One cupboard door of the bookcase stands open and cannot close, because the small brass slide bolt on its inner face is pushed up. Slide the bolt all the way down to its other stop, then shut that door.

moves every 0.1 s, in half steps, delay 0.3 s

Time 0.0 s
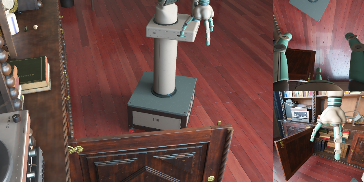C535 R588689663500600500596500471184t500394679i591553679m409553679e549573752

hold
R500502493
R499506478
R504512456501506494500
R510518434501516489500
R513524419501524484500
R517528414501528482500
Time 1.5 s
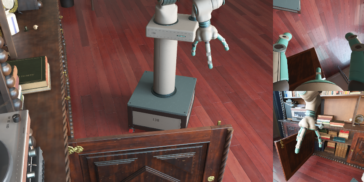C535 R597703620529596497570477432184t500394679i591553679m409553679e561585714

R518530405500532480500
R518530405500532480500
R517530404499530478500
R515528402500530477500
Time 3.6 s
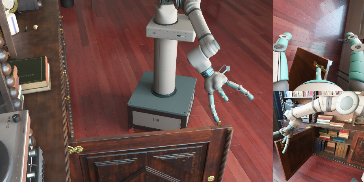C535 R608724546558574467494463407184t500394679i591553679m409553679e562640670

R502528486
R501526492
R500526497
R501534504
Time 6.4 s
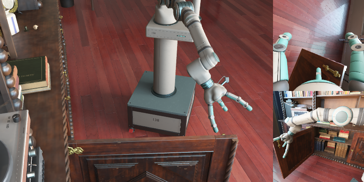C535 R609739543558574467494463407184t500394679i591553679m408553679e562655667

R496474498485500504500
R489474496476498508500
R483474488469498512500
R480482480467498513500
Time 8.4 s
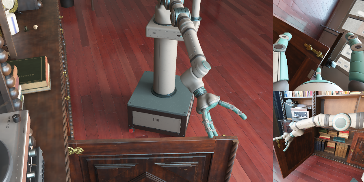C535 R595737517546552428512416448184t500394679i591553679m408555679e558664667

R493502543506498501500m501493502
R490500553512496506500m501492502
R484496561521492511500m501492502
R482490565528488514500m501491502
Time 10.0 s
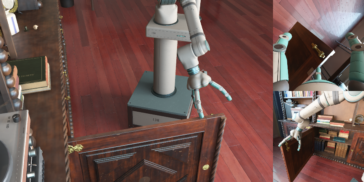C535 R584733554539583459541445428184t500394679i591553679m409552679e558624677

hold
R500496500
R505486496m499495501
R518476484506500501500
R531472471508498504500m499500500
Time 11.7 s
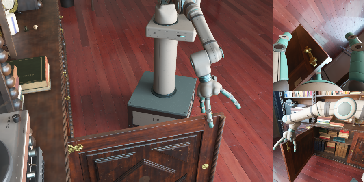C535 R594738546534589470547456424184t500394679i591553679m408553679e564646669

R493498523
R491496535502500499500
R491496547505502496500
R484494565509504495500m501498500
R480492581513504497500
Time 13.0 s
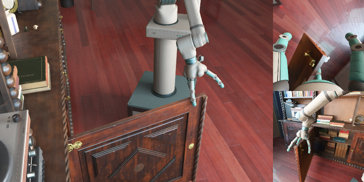C535 R579733592535594492542477412184t500394679i591553679m408552679e556607688

R418496604525506516500
R413498600522506516500m500501500
R406498598518506514500
R402498593514508512500
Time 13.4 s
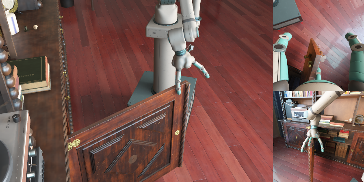C535 R562731618526596511539500408184t500394679i591553679m409552679e551598696

R396500588510508510500
R392500583507508510500
R389500576507508510500
R385502571507508510500
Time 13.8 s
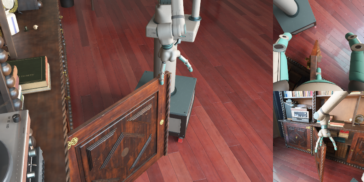C535 R541731640519596520533513407184t500394679i591553679m408553679e544592705

R380502564507508512500
R377502560505508514500
R373506555507508515500
R371510549507508520500
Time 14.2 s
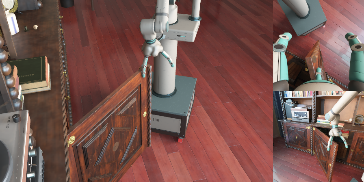C535 R517731657515596523527519406184t500394679i591553679m409553679e536588711

R372520541507506522500
R372528533505506526500
R372536531504506528500
R374542527502504529500
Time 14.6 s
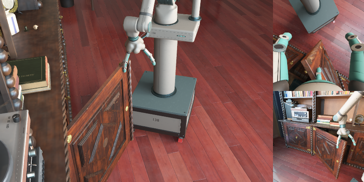C535 R489733670506596527518526405184t500394679i591553679m409553679e527590712

R379544520499504528500m499500500
R383544515498504527500
R388542508497504525500
R392538505496502524500
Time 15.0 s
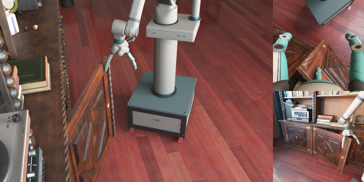C535 R462742677490595530509531405184t500394679i591553679m409552679e517596709

R397534501493502520500
R404530496492502519500
R411524493492502516500
R415520492493502513500
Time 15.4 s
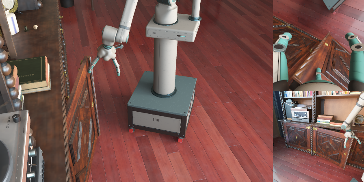C535 R438751680476593529502530405184t500394679i591553679m408553679e507605707

R421514490493502513500
R429510487493502510500
R437508488493502508500
R445504487495502506500
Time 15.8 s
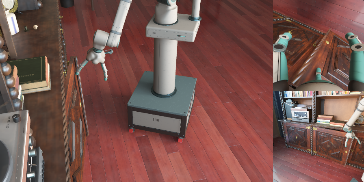C535 R419756680468592525497525403184t500394679i591553679m409553679e499612706

R453502488496500505500
R460502491495500504500
R467502493
R472502494497502502500
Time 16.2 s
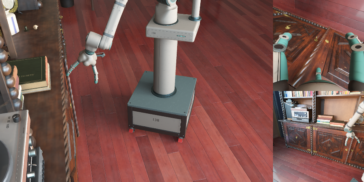C535 R406758677464591522494521402184t500394679i591553679m408553679e493618706

R477500493
R484500495
hold
hold
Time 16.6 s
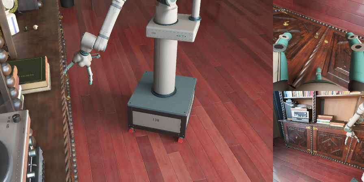C535 R399758676463591520493518402184t500394679i591553679m408553679e491621706

R500500500
hold
R503500500
R515498503
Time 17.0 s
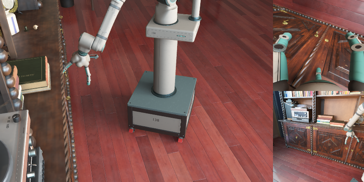C535 R397758675463591520493518402184t500394679i591553679m408553679e490621705

R533498507
R561492514
R583484519e541444514
R589474520
R583470519500500500500
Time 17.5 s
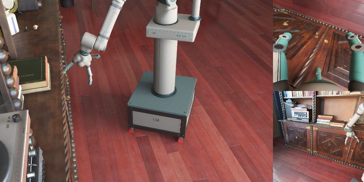C535 R403758676463591520493518402184t500394679i591553679m408553679e494617707

R559474515
R535484509
R515492503
hold
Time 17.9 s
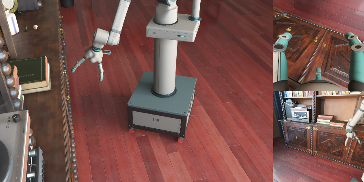C535 R421752680462590519493518402184t500394679i591553679m408553679e504606711

hold
hold
hold
hold
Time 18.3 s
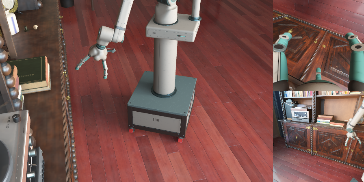C535 R424751681462591519493518402184t500394679i591553679m408553679e505604711

hold
hold
hold
hold
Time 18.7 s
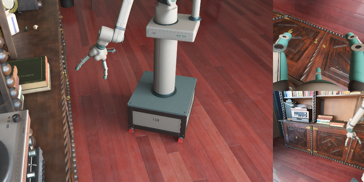C535 R424751681463591519493518402184t500394679i591553679m408553679e505604711

hold
hold
hold
hold
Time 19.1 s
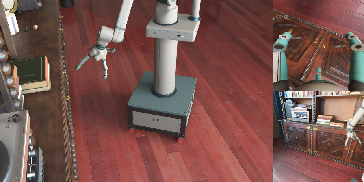C535 R424751681463591519493518402184t500394679i591553679m408553679e505604711

done
